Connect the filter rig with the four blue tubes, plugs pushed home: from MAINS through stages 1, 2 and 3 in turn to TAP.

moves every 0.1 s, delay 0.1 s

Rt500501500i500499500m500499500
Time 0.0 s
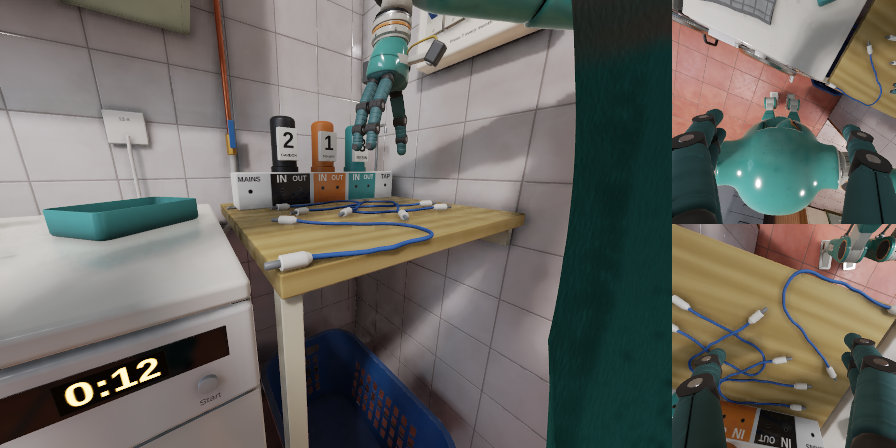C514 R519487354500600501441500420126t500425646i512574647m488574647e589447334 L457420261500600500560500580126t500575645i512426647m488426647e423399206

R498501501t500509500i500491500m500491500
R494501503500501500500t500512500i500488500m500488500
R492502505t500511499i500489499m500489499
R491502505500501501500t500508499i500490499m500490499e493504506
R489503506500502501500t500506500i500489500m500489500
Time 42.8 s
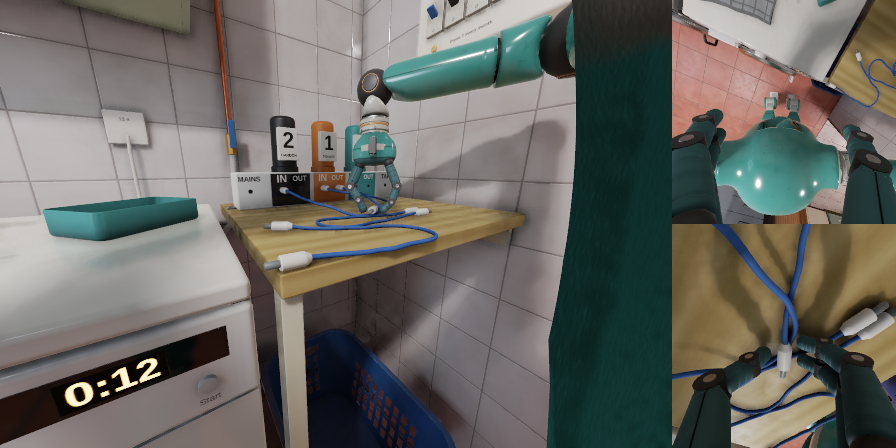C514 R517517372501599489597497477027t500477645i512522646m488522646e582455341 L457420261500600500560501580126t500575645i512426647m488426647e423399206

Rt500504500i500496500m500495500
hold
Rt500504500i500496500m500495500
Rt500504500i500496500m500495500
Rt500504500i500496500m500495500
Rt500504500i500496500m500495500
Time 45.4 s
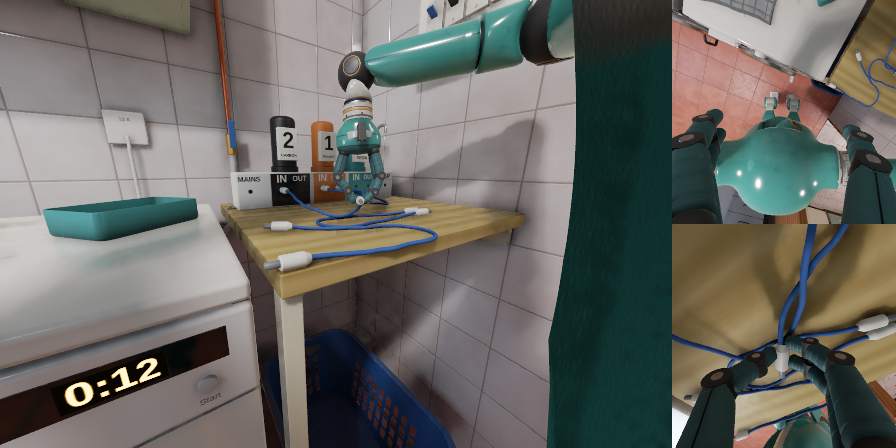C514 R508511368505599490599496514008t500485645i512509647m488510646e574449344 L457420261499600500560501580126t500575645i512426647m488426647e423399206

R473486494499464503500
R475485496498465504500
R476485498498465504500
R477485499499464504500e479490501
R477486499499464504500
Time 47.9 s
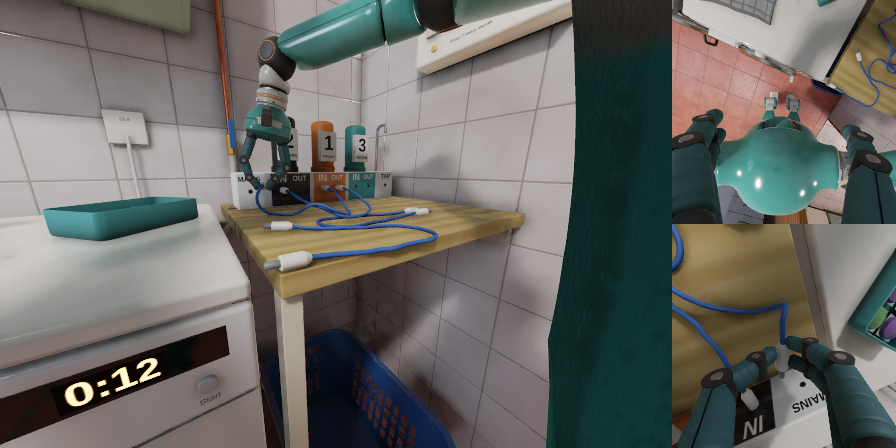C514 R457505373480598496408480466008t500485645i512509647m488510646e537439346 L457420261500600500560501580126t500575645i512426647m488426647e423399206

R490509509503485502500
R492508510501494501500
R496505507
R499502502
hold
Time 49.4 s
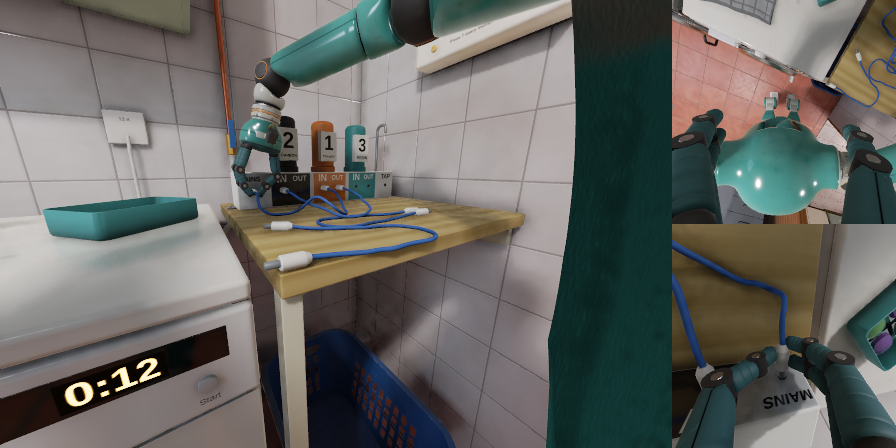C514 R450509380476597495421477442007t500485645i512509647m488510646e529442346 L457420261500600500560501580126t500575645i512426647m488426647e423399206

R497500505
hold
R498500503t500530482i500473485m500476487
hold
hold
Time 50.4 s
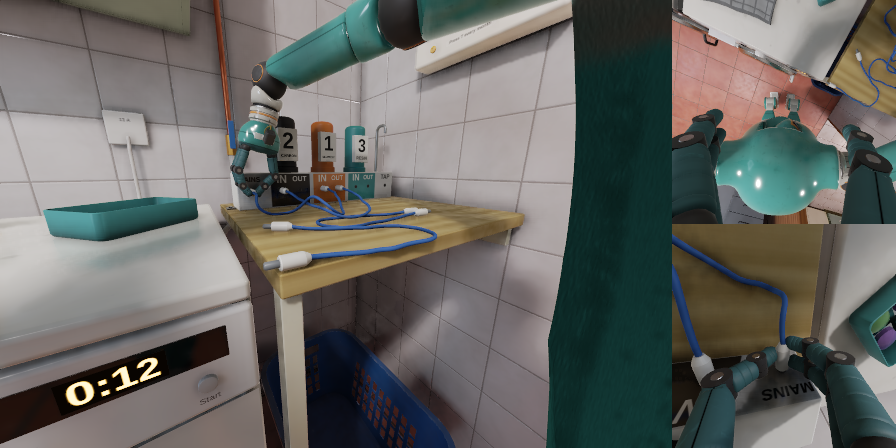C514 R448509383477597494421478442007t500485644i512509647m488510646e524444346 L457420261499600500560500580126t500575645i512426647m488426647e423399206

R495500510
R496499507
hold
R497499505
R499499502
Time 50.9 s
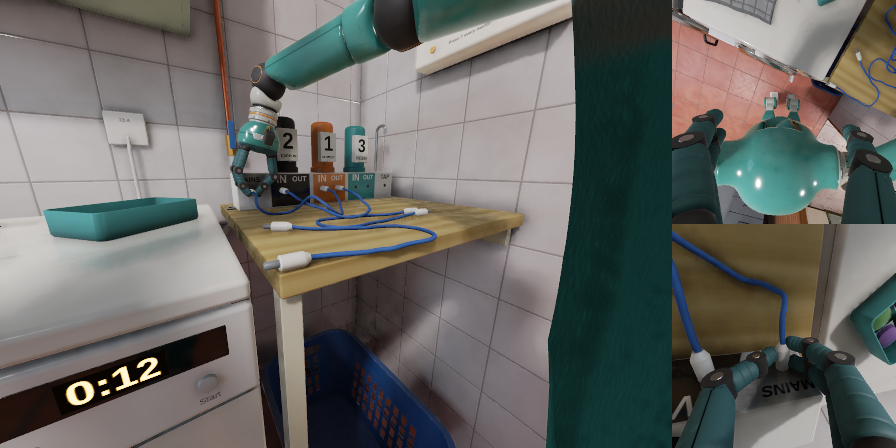C514 R447509384477597495422478442007t500485644i512509647m488510646e522445346 L457420261499600500560500580126t500575645i512426647m488426647e423399206

R500500500
R501500499
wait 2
R500499499
hold
Rt500527485i500476487m500479489
R500499500t500514493i500490493m500491495
R499500501t500498500i500506499m500506500
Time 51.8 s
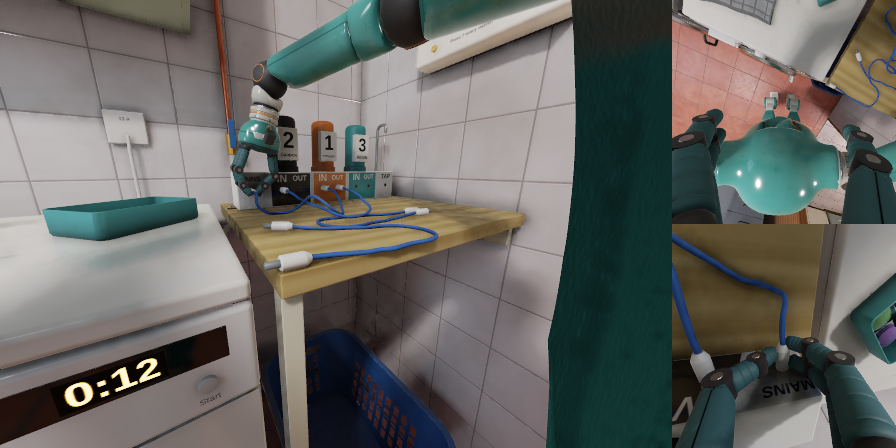C514 R448509383476597496422478442007t500485644i512509647m488511646e525444346 L457420261500600500560501580126t500575645i512426647m488426647e423399206

Rt500492501i500512499m500510500
R500495499t500491502i500512500m500511501
R502487496m500507501
R506480491500498499500t500498500i500503500
R511475483500493499500m500501500
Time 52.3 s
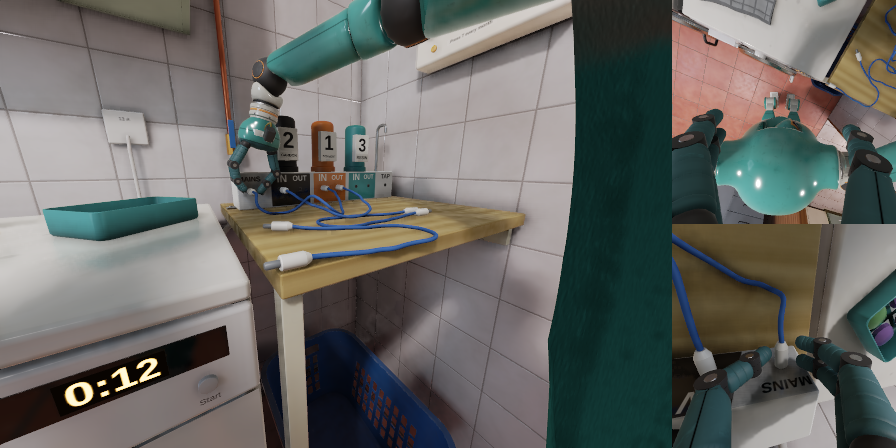C514 R448505382476597496422478442028t500477646i512522646m488522647e527441345 L457420261500600500560501580126t500575645i512426647m488426647e423399206

R518479472501486498500m500499500
R524489461502477496500
R528497455503471495500
R529499453504469495500e532500501
R529502452505469496500
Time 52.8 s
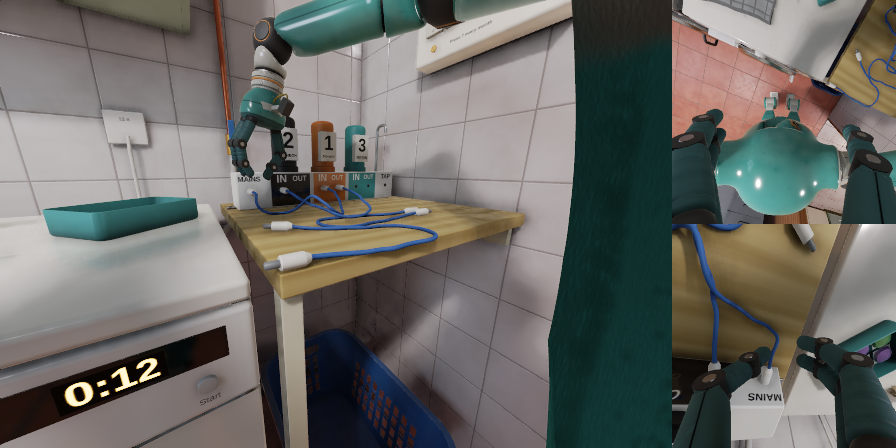C514 R459498366483598493443484419027t500477645i512522646m488521647e540437346 L457420261500600500560500580126t500575645i512426647m488426647e423399206

R529506453505469496500
R525511458504472497500
R520518466503478498500
R515520476502484499500
R510515484501490499500
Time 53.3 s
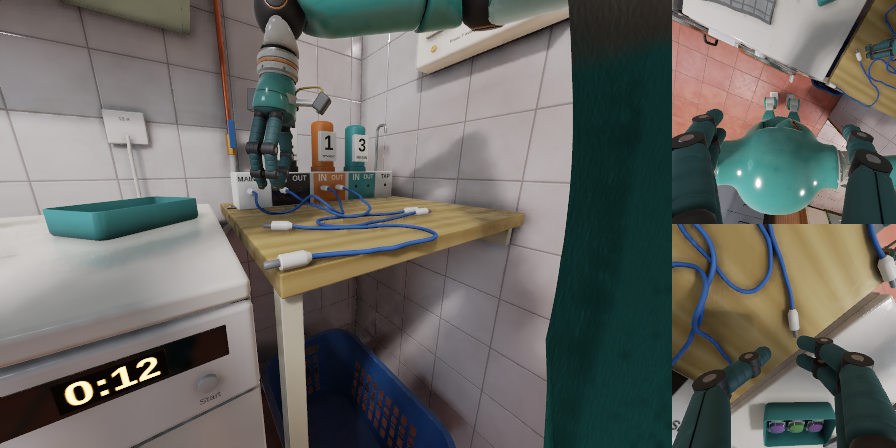C514 R473503344491600496491496401027t500477645i512522646m488521647e553438346 L457420261500600500560500580126t500575645i512426647m488426647e423399206

R506509491500494499500
R502504496
hold
hold
R500500500
R501504501500501500500
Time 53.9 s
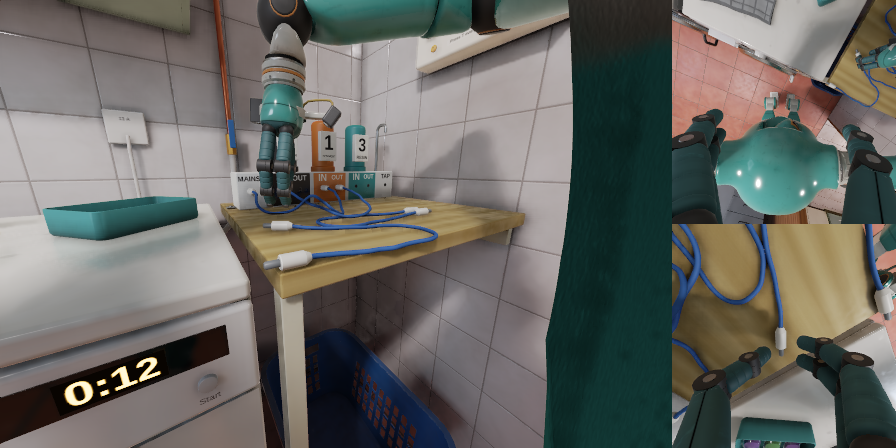C514 R476507339493600497501497400027t500477645i512522646m488521647e555439346 L457420261500600500560501580126t500575645i512426647m488426647e423399206

R501510502500502500500
R501516502500502500500
R501520501500502500500
R501520501
R501516501
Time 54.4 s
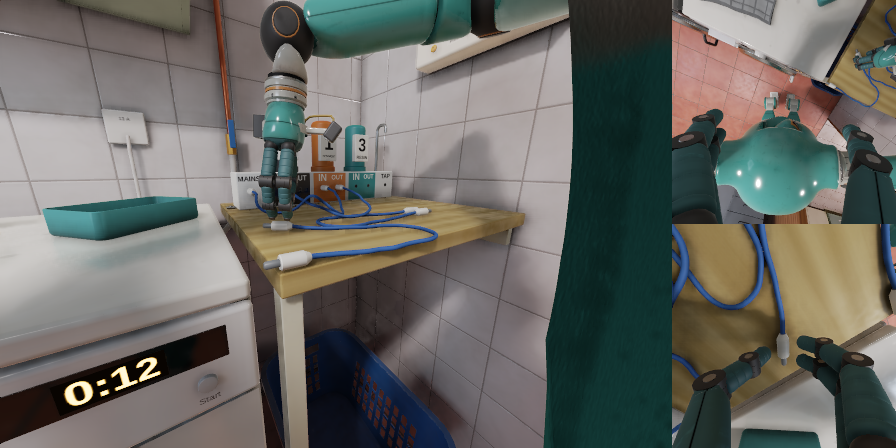C514 R477514340493600497498497400027t500477645i512522646m488521647e554440346 L457420261500600500560501580126t500575645i512426647m488426647e423399206

R501510500
hold
R500503500t500500501
hold
hold
Rt500504501i500496501m500495500
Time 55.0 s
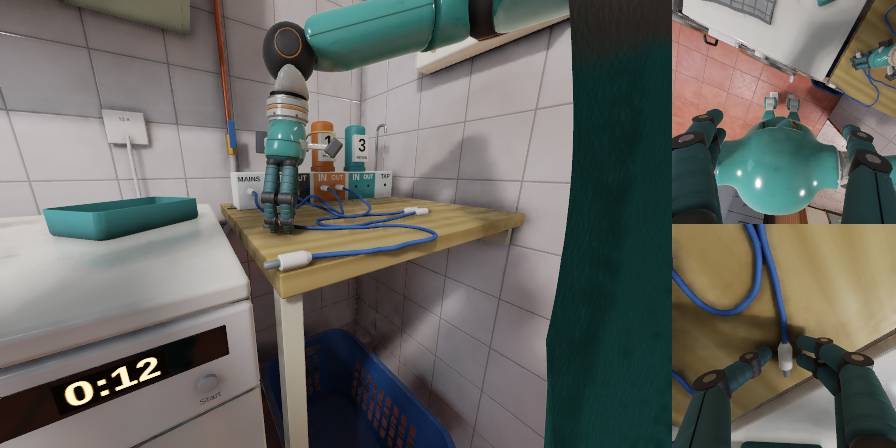C514 R477518340492600498498497400026t500478645i512522646m488521647e554441346 L457420261500600500560500580126t500575645i512426647m488426647e423399206

Ri500496500
Rt500504500i500495500m500495500
Rt500506500i500495500m500495500
Ri500495500m500495500
Rt500506500i500495500m500495500
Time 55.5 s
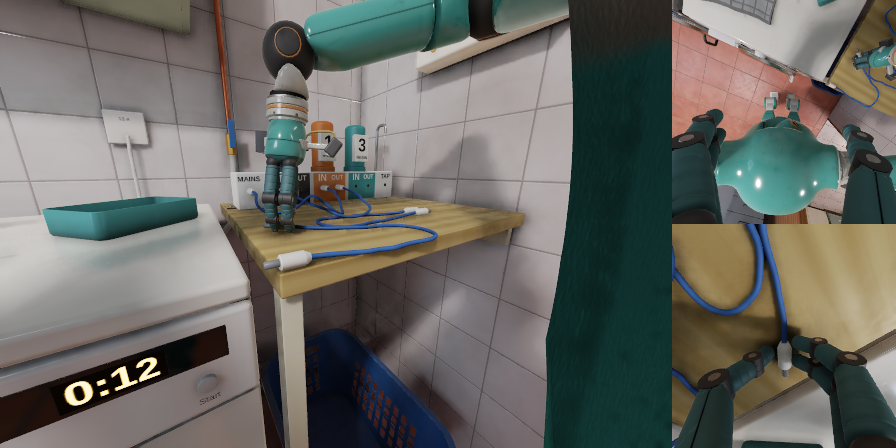C514 R477518340492600498498498400017t500481646i512516647m488515647e554441346 L457420261500600500560501580126t500575645i512426647m488426647e423399206

Rt500506500i500495500m500494500
Rt500504500i500495500m500499500
Rt500501499i500495500
Rt500508497i500496498m500494497
Rt500520491i500487494m500483493
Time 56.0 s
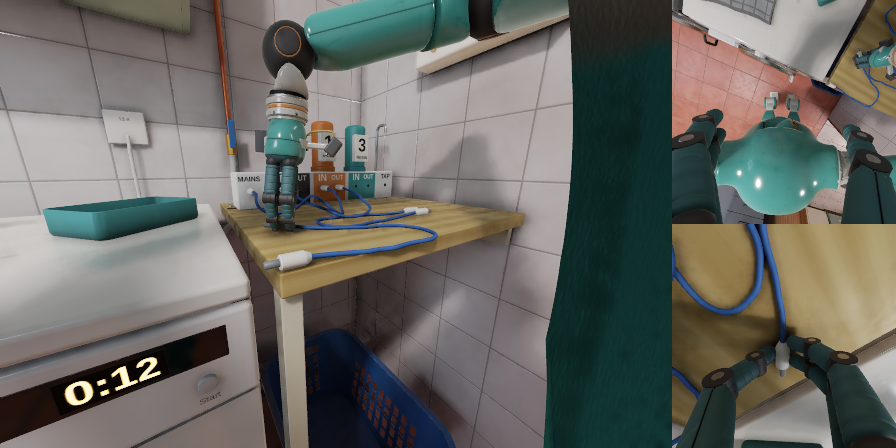C514 R477518340492600498498498400012t500483646i512511647m488512647e554441346 L457420261500600500560500580126t500575645i512426647m488426647e423399206

Rt500531483i500479489m500476488
Rt500534480i500476487m500474486
Rt500532481
hold
hold
R501494499
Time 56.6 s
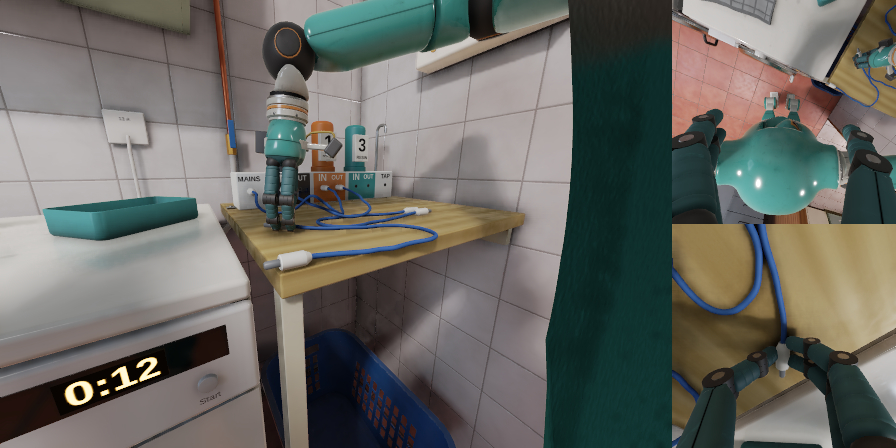C514 R477518340492600497498497400007t500486645i512510646m488511646e554441346 L457420261500600500560500580126t500575645i512426647m488426647e423399206

R501485499
R502472503500501500500
R507465508501502500500
R518469519501504500500
R529477530501507500500
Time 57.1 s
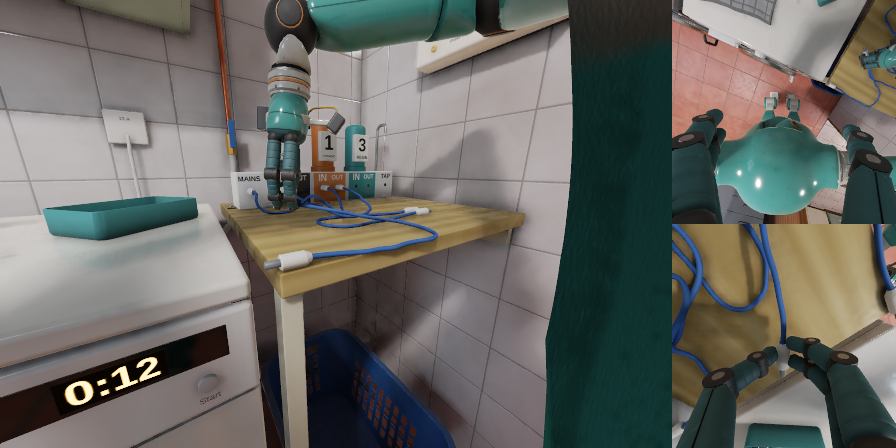C514 R478507341492600498497498400007t500486645i512510646m488511646e557440346 L457420261500600500560500580126t500575645i512426647m488426647e423399206

R535484537502509500500
R536488540502510500500
R533492543503513500500
R529495545504517499500e516507495
R527499547504521498500e509502497
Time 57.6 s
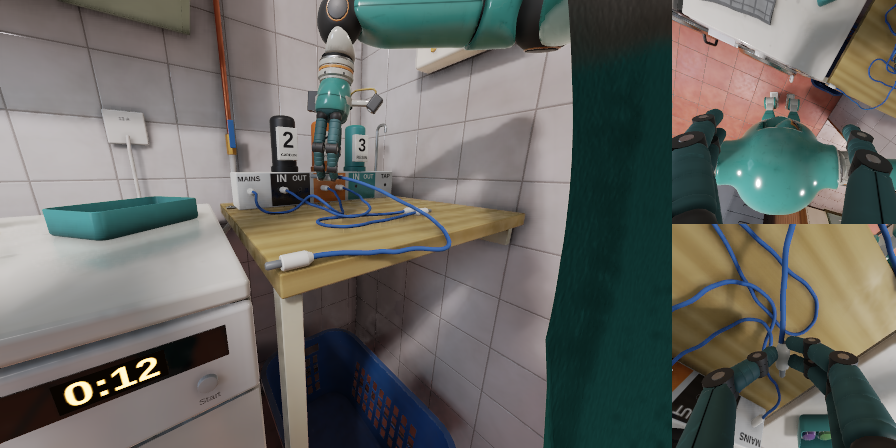C514 R496498361491600503479501402007t500486645i512510646m488511646e573447343 L457420261500600500560500580126t500575645i512426647m488426647e423399206

R526501548504523498500
R524501549504523498500
R524502549504523497500
R523502549504522497500
R522505549504520497500
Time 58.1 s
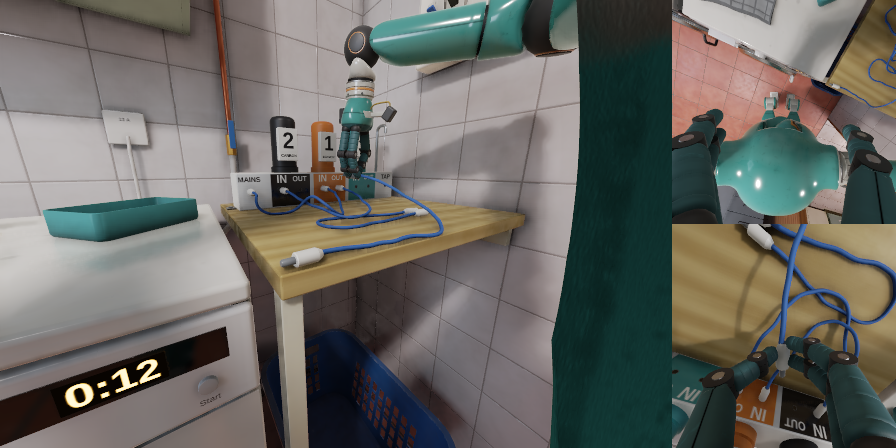C514 R509499388497599511441508419007t500486645i512510646m488511646e575448343 L457421261500600500560500580126t500575645i512426647m488426647e423399206

R519510548504516497500
R516515547503512497500
R512517541503508498500
R507516534503505498500e473501507
R500513524
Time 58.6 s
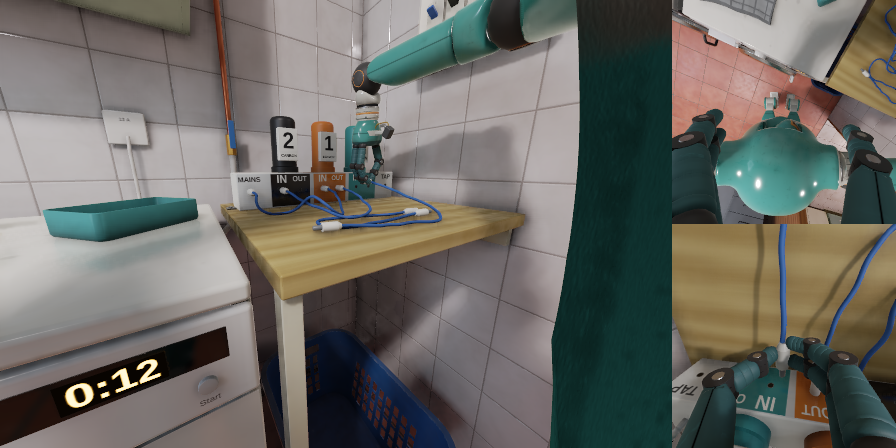C514 R519505413506599515422514439007t500486645i512510646m488511646e563444346 L457420261499600500560501580126t500575645i512426647m488426647e423399206

R496510514
R496504506
R498502502
hold
R500500500
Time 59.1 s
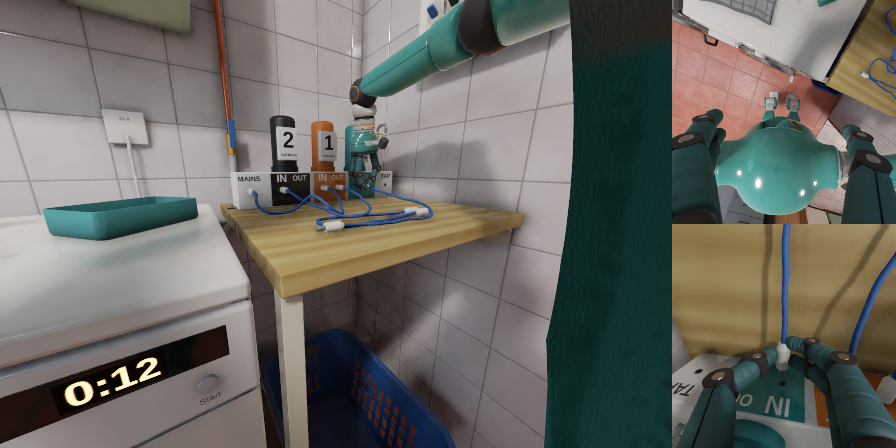C514 R518509420507598517421516441007t500486645i512510646m488511646e554445348 L457420261499600500560501580126t500575645i512426647m488426647e423399206

hold
R499499502500498500500
R497499505500497500500
R496500506
R496500505500499500500
R497500505
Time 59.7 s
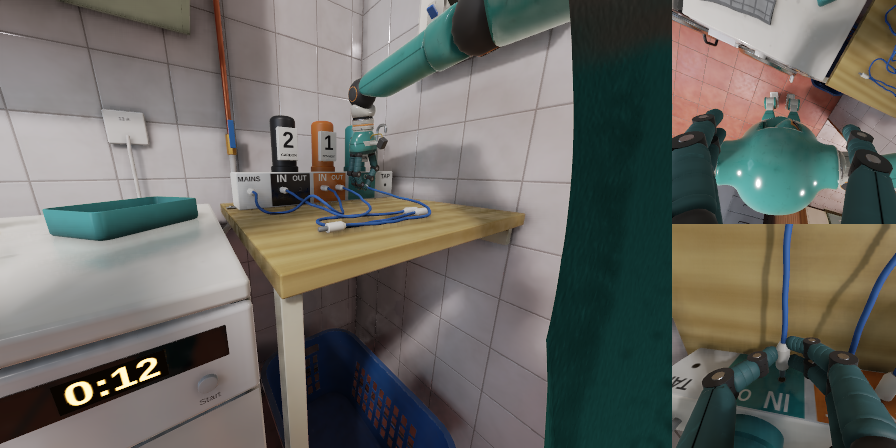C514 R517509422507598517423516439007t500486645i512510646m488511646e552445348 L457420261500600500560501580126t500575645i512426647m488426647e423399206

R497500505
R497500505
R497500505
hold
R498499502
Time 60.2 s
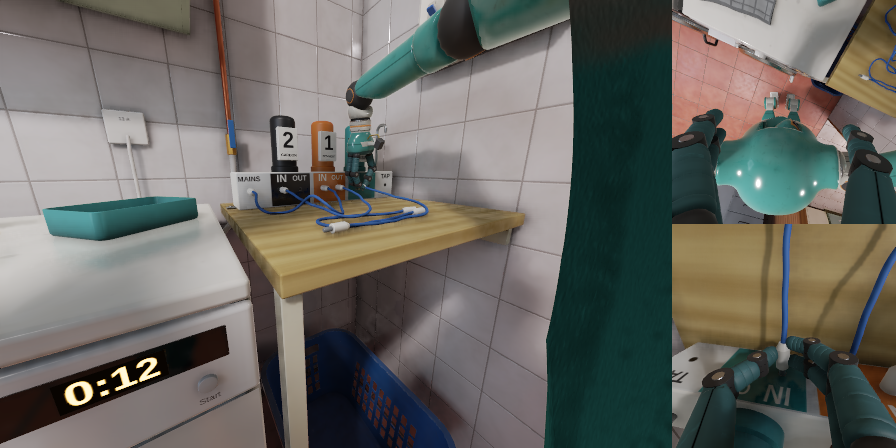C514 R516509424507598516423516438007t500486645i512510646m488511646e547446349 L457420261500600500560501580126t500575645i512426647m488426647e423399206

hold
hold
R497499505500501500500
R495499508
R493499509
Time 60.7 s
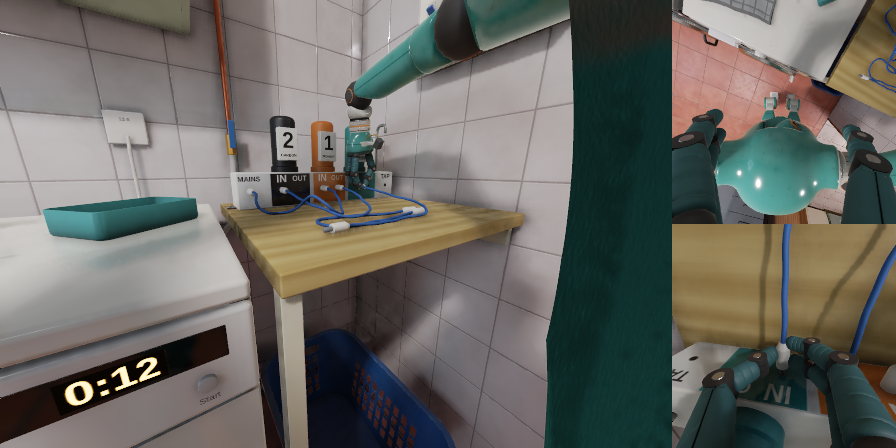C514 R516509425507598516423515439007t500486645i512510646m488511646e545447349 L457420261499600500560500580126t500575645i512426647m488426647e423399206

R494499508
R494499508
R494500508
hold
R496499505
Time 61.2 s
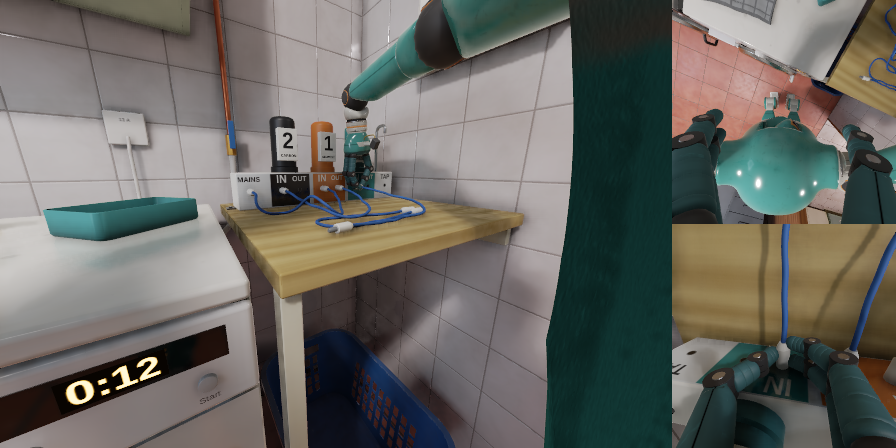C514 R514509427508599515422515439007t500486644i512510646m488511647e538449350 L457420261499600500560500580126t500575645i512426647m488426647e423399206

R498499503
R499499501
R500499499
R500500498
R500500498
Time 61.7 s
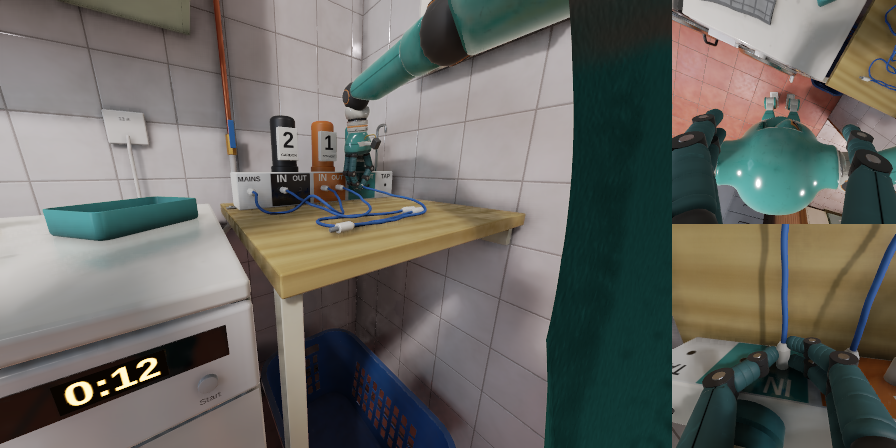C514 R514509426507598516422515439007t500486645i512510646m488511647e541448349 L457420261500600500560501580126t500575645i512426647m488426647e423399206

hold
R500499498
hold
hold
R500499499t500531482
R500499500t500523488i500484492m500482491
